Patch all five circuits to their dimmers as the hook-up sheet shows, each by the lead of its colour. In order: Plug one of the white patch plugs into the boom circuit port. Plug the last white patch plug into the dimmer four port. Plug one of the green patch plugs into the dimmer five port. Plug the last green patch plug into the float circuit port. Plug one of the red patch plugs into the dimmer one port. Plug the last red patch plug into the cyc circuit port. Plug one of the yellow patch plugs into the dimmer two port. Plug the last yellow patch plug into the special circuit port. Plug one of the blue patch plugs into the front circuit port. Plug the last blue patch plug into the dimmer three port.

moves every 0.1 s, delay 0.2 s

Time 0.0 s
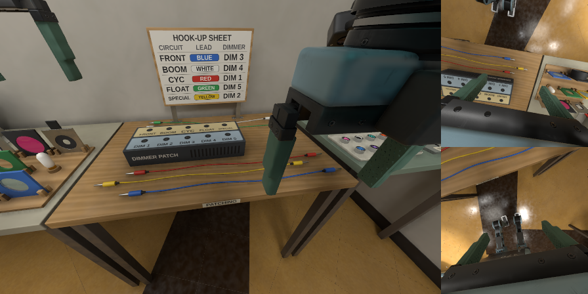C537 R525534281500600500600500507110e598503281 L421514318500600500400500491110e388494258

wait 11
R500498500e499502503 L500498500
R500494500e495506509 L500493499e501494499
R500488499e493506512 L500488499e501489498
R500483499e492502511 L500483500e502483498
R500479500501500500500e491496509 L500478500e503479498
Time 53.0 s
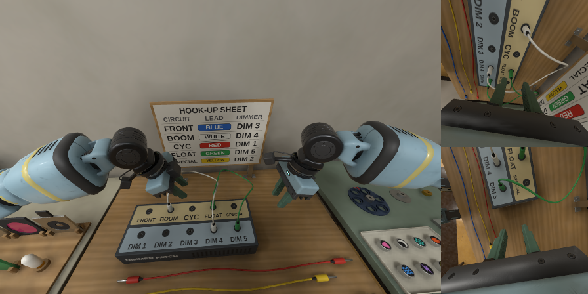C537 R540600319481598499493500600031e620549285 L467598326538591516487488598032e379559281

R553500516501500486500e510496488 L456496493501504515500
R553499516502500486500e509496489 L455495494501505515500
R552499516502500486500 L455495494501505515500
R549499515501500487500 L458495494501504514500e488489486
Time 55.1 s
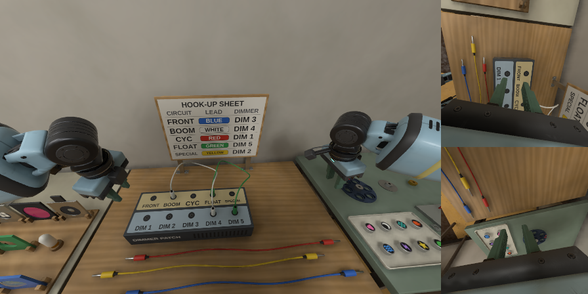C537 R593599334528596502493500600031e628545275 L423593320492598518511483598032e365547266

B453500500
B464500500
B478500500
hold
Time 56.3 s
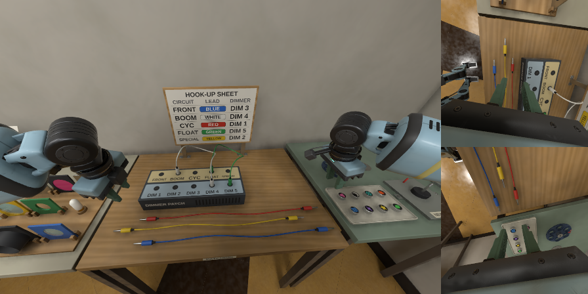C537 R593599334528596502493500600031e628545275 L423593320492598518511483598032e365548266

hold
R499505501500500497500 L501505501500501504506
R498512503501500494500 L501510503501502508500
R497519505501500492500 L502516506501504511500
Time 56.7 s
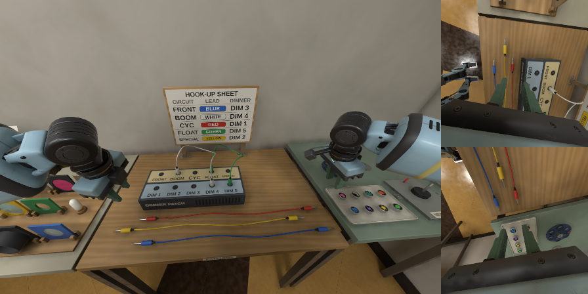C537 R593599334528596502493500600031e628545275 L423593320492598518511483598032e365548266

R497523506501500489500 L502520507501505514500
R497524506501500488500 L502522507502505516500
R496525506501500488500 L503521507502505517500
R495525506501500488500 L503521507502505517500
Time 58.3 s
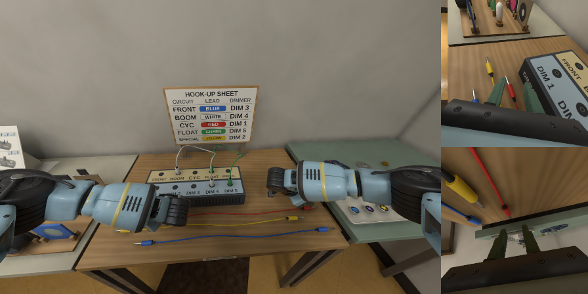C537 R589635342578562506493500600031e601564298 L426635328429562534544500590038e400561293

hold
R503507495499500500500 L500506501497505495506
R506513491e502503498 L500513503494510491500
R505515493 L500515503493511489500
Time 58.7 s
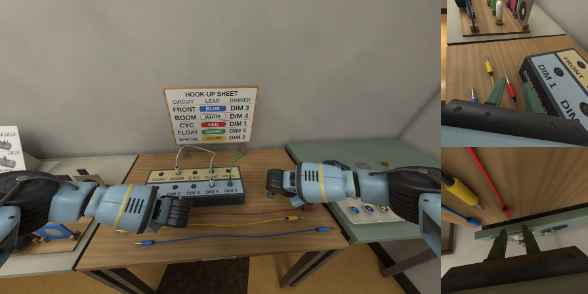C537 R589636341578562506492500600031e600564299 L426636328430563535545500590038e400562293

R501514498 L501515502493510489500
R500516500 L500516501496506493500
R500516501 L500517500
R500514500 L500514500
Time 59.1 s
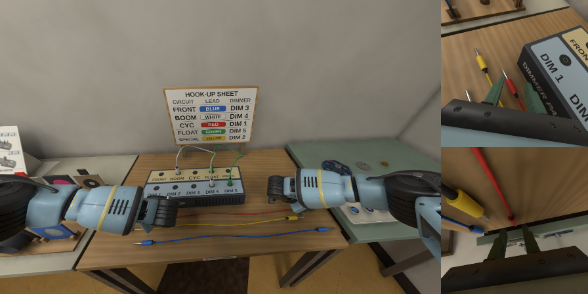C537 R591642339578562506492500600031e601567298 L426642330445575537557501582044e393561290

R500510500 L501510501
R500504500 L500505500
R500502500
hold
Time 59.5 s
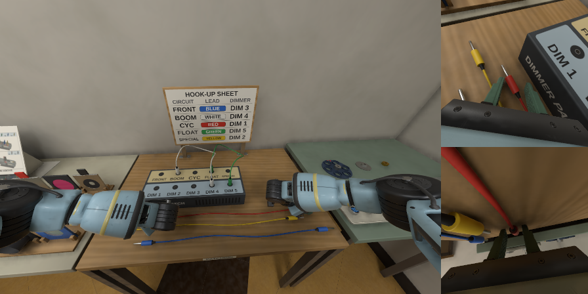C537 R591648339579562506492500600032e599570298 L426648330447576538558500581044e393564290

R500502500500500500500
R500502500500500500468 L500502500500500499460
R500501500 L500501500500500499460
R500500501 L501500501500500499464
hold
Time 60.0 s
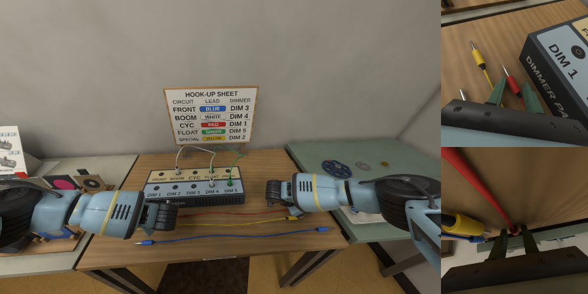C537 R591648339579561506492501600021e598570299 L426648329447576537558500582029e393564290

hold
R502500500
hold
hold
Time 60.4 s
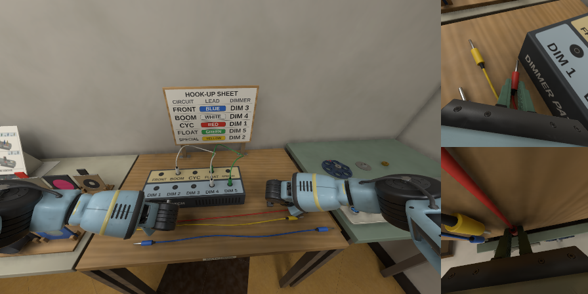C537 R590648339579561506492501600014e598570298 L427648329448577537558500582014e393564289

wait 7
R496495502500500500500 L497494500500500500500
R489489504501499502500 L497487499499500498500
R481481506503497504500 L498478499499499494500
R475474507504496507500 L500472498499498491500e481479491
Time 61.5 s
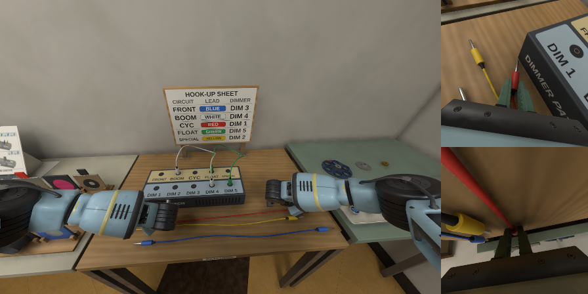C537 R589647339578562506492500600014e598570298 L426647329448577537558499581014e392563289

R472467507506496511500 L500469498499498489500e478478488
R472463507508497514500 L500469498498497487500e477480485
R473462507508497515500 L500470498498496486500
R473461508508496515500 L501469499498496486500
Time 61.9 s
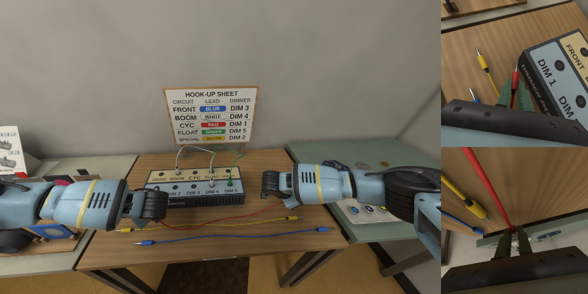C537 R581638342573568513488494599014e600564299 L426637329456582536556495582014e385556285

R474463507508496515500e511481496 L500470499498496486500
R473463507509497515500e509481497 L500471500498496486500
R470466508508500516500 L500475502498495487500
R468470509507503516500 L501479504498495487500
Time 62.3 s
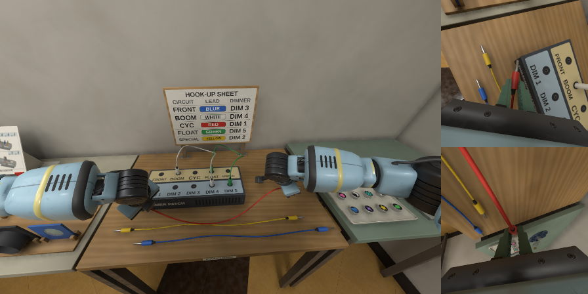C537 R567619346552581527485477596014e605555297 L426622328474592531548485586014e375549278

R467474510506504516500 L500482506497495487500
R466477510506505516500 L500483507497494487500
R466478509506506515500 L500484508498494487500
R466478509506506515500 L500484508498494487500
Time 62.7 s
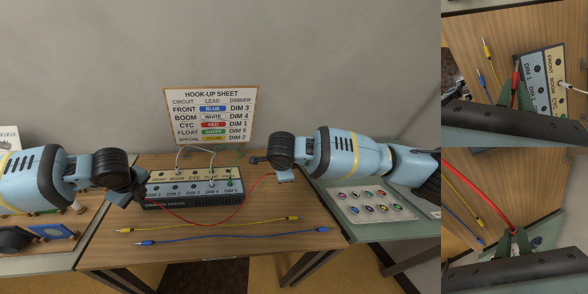C537 R554605350533587536496463593014e605550298 L426612330491596526538479590014e369546271

R465477510506506516500 L500484507497495487500e494495492
R466477510506506516500 L499483507497495487500
R466476510506506516500e489495506 L500483507498494487500
R466477509506506516500e487495506 L500483507498494487500
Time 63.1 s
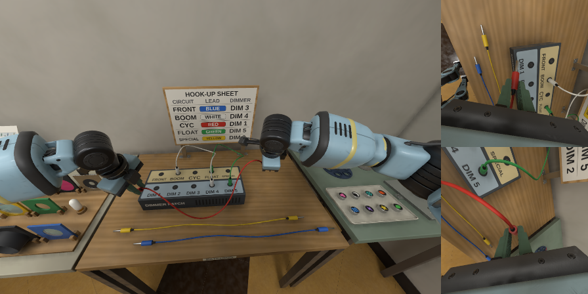C537 R540596354518589541511456589014e601549301 L426606333506597523526477594014e366544268

R463481509505507516500e484499507 L500483508498494487500
R462487510503508516500e480502509 L500484508497494487500
R460494510501509515500 L498489509497494487500
R459499510499510514500 L496492510497494487500
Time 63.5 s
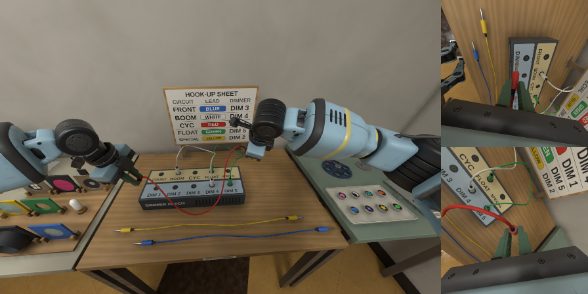C537 R523586359498587549534454582014e594548304 L426597337526594520512476596014e364544265

R457501510499510515500 L494496511497495487500
R457501509499510515500 L493500512497495488500
R458501509499510515500 L492502512496494488500
R458500510499510515500 L492501512497494487500
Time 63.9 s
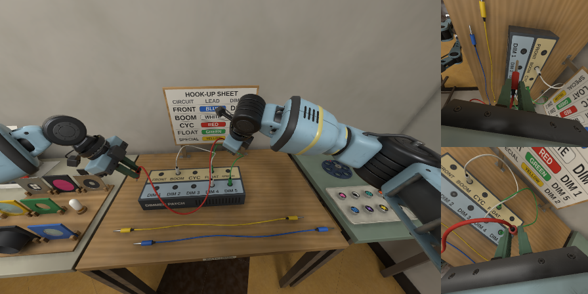C537 R505584363486585550555464575014e582551308 L425593341542589519499480598014e363546264

R458503510498510515500e470507504 L493501512497494487500
R459507510498509514500 L493502512496494487500
R465520510498508512500 L496507511496494488500
R472535510498507510500 L501514511497494488500
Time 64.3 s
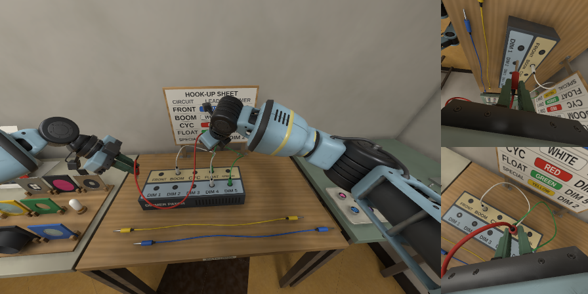C537 R486585368475582551573481566014e569555311 L421594346557580519486487598014e363550264

R478544510498505509500 L508523511497495488500
R482546510498504507500 L512530510497496490500e508518508
R485542508498502504500 L512531508498497493500e508516508
R488535506499501502500 L508527506499498496500e507514506
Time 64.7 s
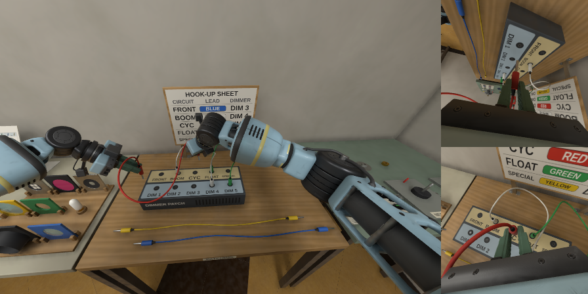C537 R474596372469580551581494559014e558564310 L421599350568571520477494597014e365556266

R492527504500501501500 L505522503e506511504
R494519503 L504515502e504507503
R497509502 L502508501e502503501
R500504500
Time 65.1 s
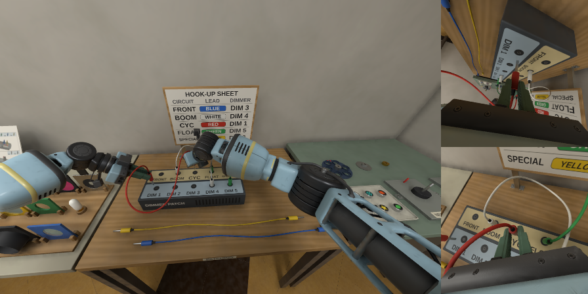C537 R467613375466579550583500556014e552572307 L425611353574565520473500596014e369563268

hold
hold
hold
R501505502 L501503500
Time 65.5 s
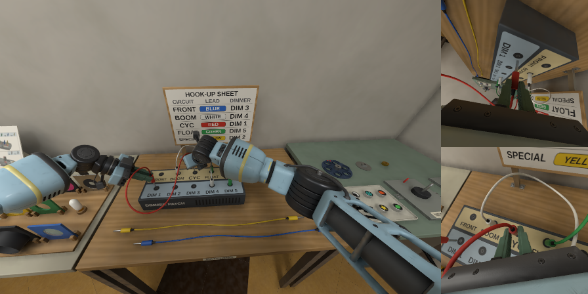C537 R466617375466579551583500556014e550573307 L426614354573565521473500596014e369564269

R502509504 L502506500
R501510502 L502508500
R500508501 L501508500
R500508500 L500508499
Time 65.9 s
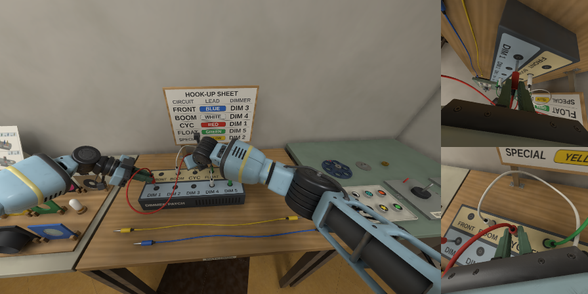C537 R467619376466579551583500556014e550574307 L426616354573565520474500596014e369564269

R500507500 L500507499
R501505500 L500505500
R501502499500500500500
hold
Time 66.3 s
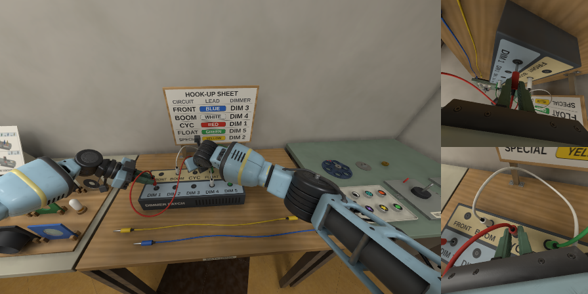C537 R467622376466579551583500556014e550575306 L427619354573565521473499596014e370566269

hold
hold
R501507500 L500507500
R501515500 L500514500
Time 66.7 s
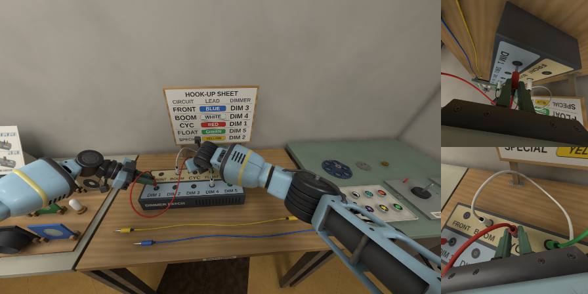C537 R467623376465578551583500556014e550576306 L427620354573565520473500596014e370566269

R501518500 L500518500
R500519500e497504498 L500519500
R500520500 L500520500
R501521500 L500520500
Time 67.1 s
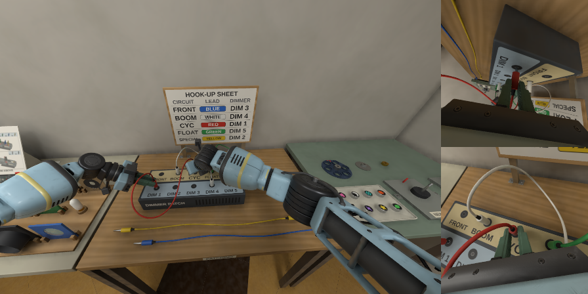C537 R467626377465578552583500556014e549578306 L426622354574564521473499596014e371568270

L500512500499500501500
L500512501
hold
hold
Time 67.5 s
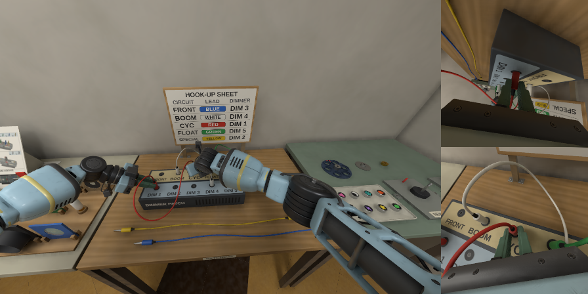C537 R466628377465577553583500556015e549578306 L426625354575563521473499596014e372570270

R501511500 L500511501
R501506500 L500505501
R501500500 L500499501
R501498500 L500498501
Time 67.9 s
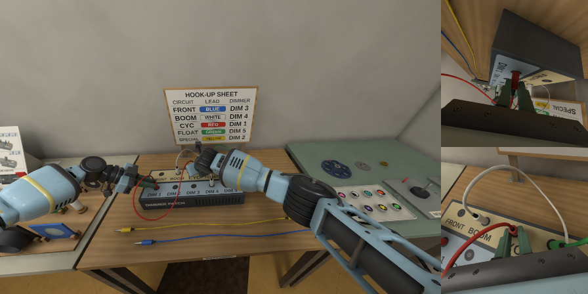C537 R466628377465577553583500556014e549578306 L426625354575563521473499596014e372570271

hold
hold
hold
hold
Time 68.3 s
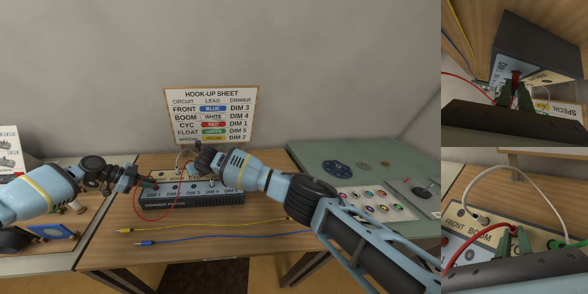C537 R467628376465578551583500556014e549578305 L427625353574564520473500596014e371569269

hold
R501500499500500500516 L500499500500500500516
R500501499 L500500500
L500503499
hold
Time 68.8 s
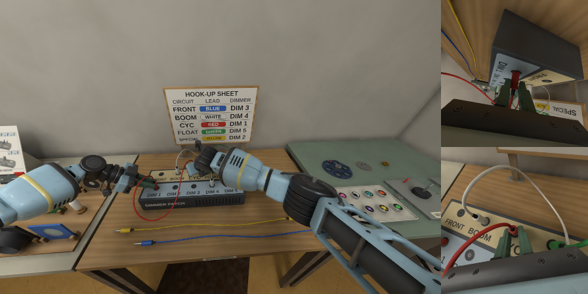C537 R467628377465579551583500556023e549578305 L427625354574564520473500596024e372569269

hold
R500499499 L499500499
R503491495499500499500 L495494498500500501500e496492498
R506481492498499497500 L490487497500500503500
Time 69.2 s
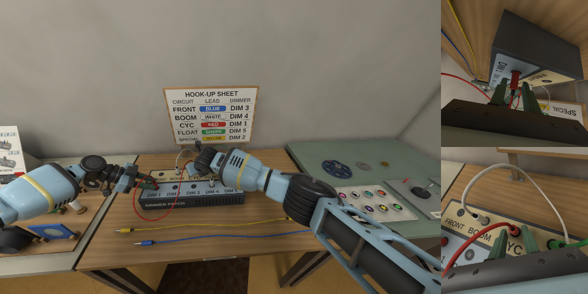C537 R467628376465579551583500556030e549578305 L427625353574565520473500596031e372569270

R508470489497497494500 L486479496499500506500
R508462488495495491500 L485475495498501508500
R506459490494493488500 L487473496498501511500
R506461492493492486500 L492476497498501513500
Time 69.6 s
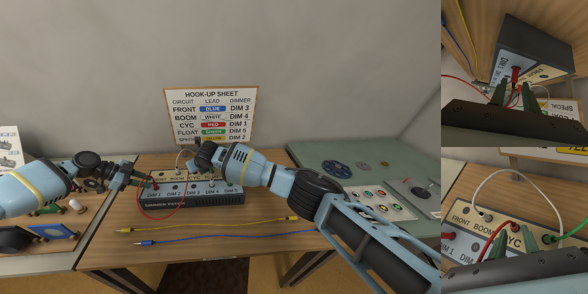C537 R468622374467581549582498557030e552574307 L423621353571567520473499596031e369565268

R514466490493492486500e495468506 L494477498498501514500
R525472487494493487500 L494478498497501514500
R538483485495495489500 L495478497497501513500e502477505
R546492483495496491500 L496480495498501513500
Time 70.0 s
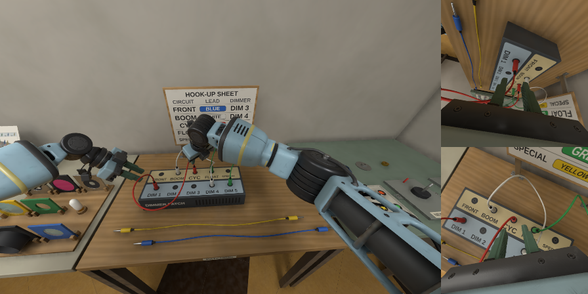C537 R473603369480591537573489567030e550560310 L418608351557580517475497597031e367555268

R549495482496496493500 L495485490498501514500
R549496481496496493500 L494489484497501514500
R549497481496496493500e541495496 L492492480497501514500
R549497482496496493500 L492494478498501513500
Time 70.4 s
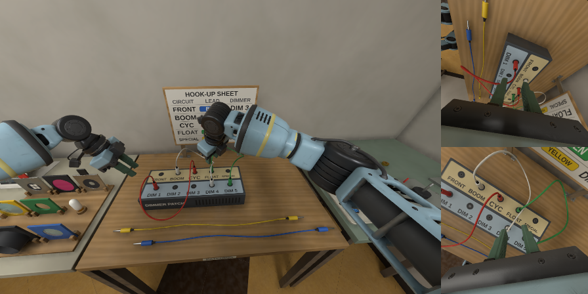C537 R491597362490595530566484573030e564557311 L416599348540591513477496597031e367546269

R549496482496496493500 L492494478498501513500
R549496481496496493500 L492494478497501514500
R549496482497497492500 L493494478497501514500
R550496482497497492500 L493494477497501513500
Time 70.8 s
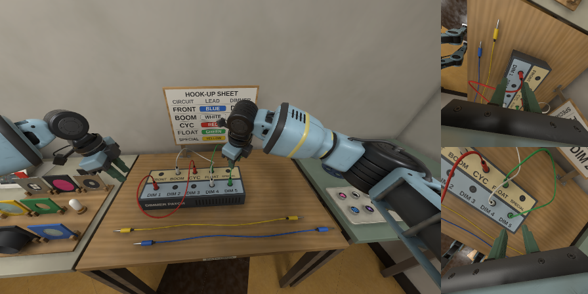C537 R512595353499597524559481578030e582555308 L412596339520597510480494598031e365541266

R549496482496496493500 L492493477497501513500e499489496
R549496481496496493500e535490482 L492494478497501513500
R549496482496496492500e535482480 L493496480497501514500
R547499482495496491500e530485481 L494501482497501514500
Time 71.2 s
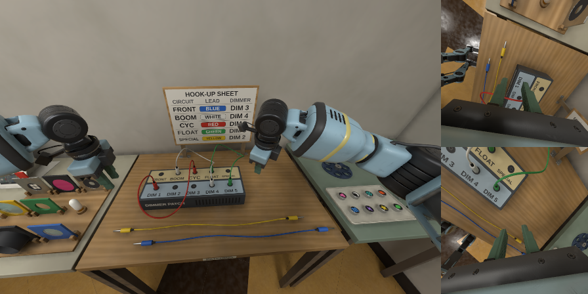C537 R534593345508598519552479583030e598553302 L409593329500600506482494598031e364537264

R537507486494495490500e518492487 L496509488497502513500
R526518490493493487500e505493496 L497518493497502513500
R517523494493493485500e495491504 L498524497498501514500
R511525496493493485500e490493508 L498527498498501514500
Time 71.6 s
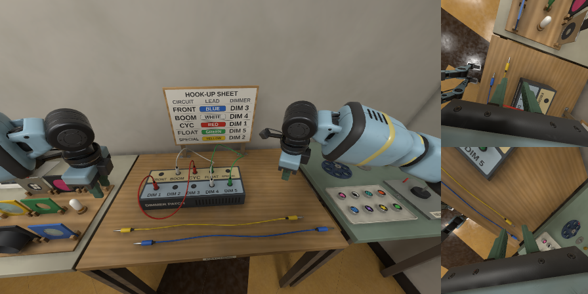C537 R554593338520597514544479587030e610548295 L406594322479598502485495599031e365535265

R509525497493492486500e486494510 L499527498497501513500
R510525497493492486500e485495510 L500526499497501513500
R510526496493492486500e484496510 L500527499498501513500
R509525497494492486500e481497511 L500526499498501513500
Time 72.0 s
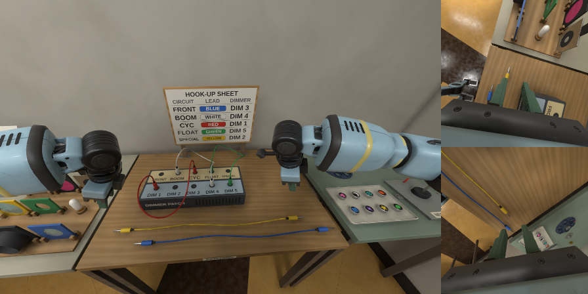C537 R560604335540592507528481594030e606545297 L406605320460591499488496599031e371537272

R509524497494493486500e480498511 L500526498498501514500
R509525496493493486500e477500512 L499527498498501514500
R509528497493492486500e477507511 L500529499498501513500
R509531497493492486500 L500531499497501513500
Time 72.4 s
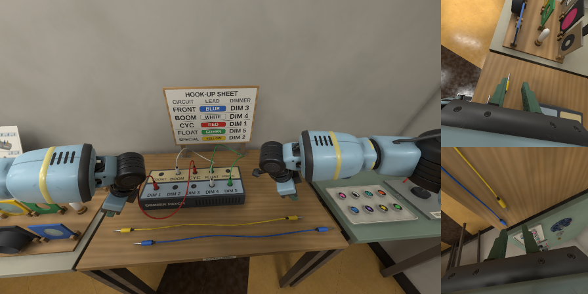C537 R564615333558581503513487598030e598543302 L406617320441581497490497599031e379542281

R508532497494493488500 L500529499498501512500
R506530498495495490500 L500526499499501509500
R504524499497496492500 L500519499499500507500
R503518499498497495500 L500514499499500505500
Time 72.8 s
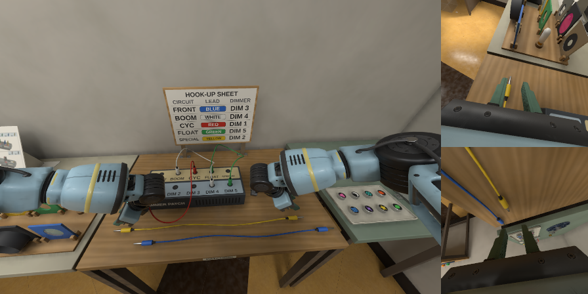C537 R568627332572570503501495600030e589550306 L406628319428569495492499600031e389551289

R501509499499498498500 L500508500
R500503499
R500500500500500500500 L500500500500500500500
hold
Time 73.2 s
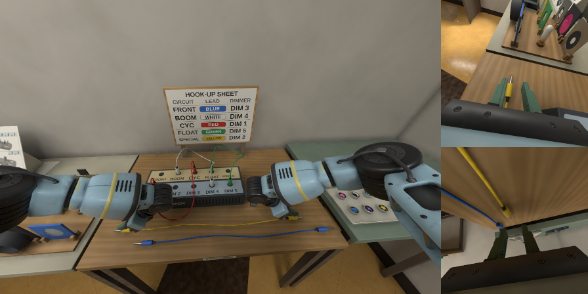C537 R570636331578562504495500600030e584556307 L406636319422562495493499600031e394557291

hold
R502506495500499500500 L500512497
R503512491500498500500 L500523494499500500500
R502515493 L500525495
R500514498 L500519499
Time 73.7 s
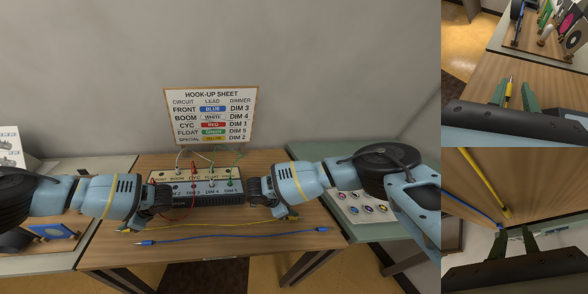C537 R570637331579562504495500600030e584556307 L406637319422562495493499600031e395558291

R500515500e493507501 L500514500
R500516500 L500510501
R500514500 L500505500
R500510500
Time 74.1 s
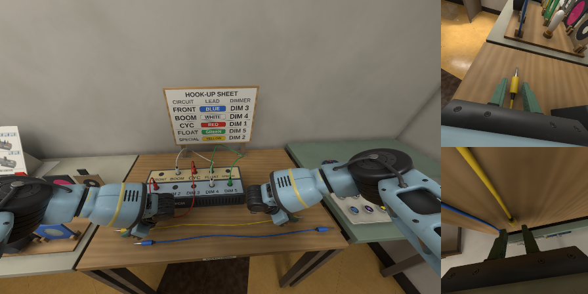C537 R570644329579562505493500600030e583560307 L405647317421562494493500600031e397564291

R499505500
hold
hold
R500501501500500500469 L500501500500500500470
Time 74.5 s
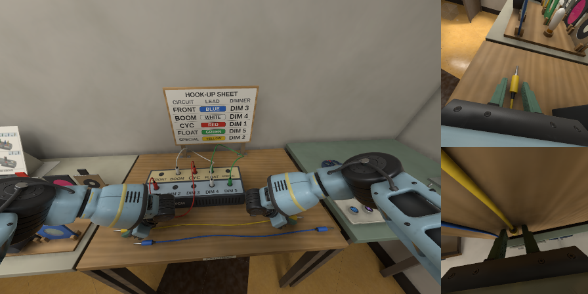C537 R570648329579561505493500600031e582563307 L405648318421561494493500600031e397565292

R500500501 L500500500
L500500500
R500500501
hold
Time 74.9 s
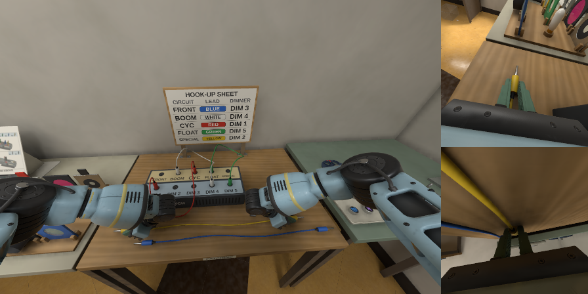C537 R570648329579561505493501600015e581563307 L406648318421561494493500600015e397565292

hold
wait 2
R497495502500499501500 L503494502501501499500e499492502
R494490505500498503500 L506486505502502497500
R490483508500497505500 L508476507504503494500
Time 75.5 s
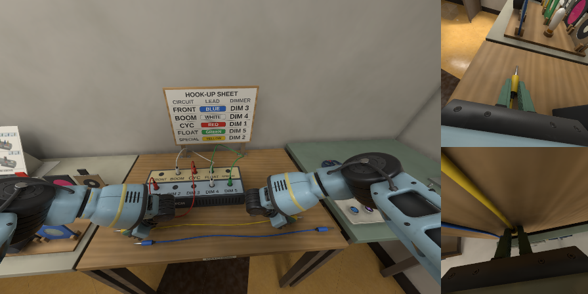C537 R570648329579561506493500600014e582563307 L406648317421561494493500600015e397565291

R487476511501496507500 L509468509506504491500
R487473511501495510500 L509464509509504489500
R488473510502495512500 L509463507510504488500
R488473509502495513500e517476495 L508462507510504487500e475472484
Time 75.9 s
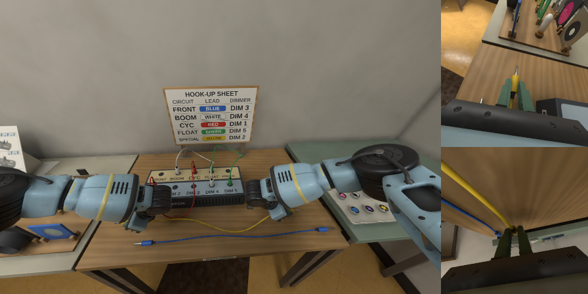C537 R565639333572568510488498599014e584557307 L409636321428570504498493600015e393556290

R488473509502495513500 L508462507510504487500e476473482
R488472510501496513500 L508462507511503487500
R489473510501496513500 L509462508511502486500
R487475511502496513500 L510463508510501486500
